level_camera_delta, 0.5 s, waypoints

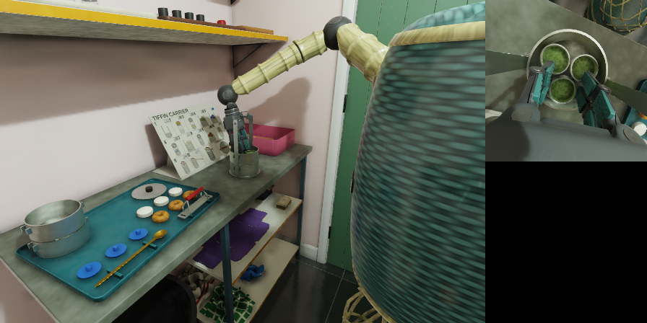R -17 357 1060, 21 97 -12, -49 0 -87, 50. Base. Camera 471, -1 37 93, 100 3 0

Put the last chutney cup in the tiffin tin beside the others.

R500505500500500500515 B500500500
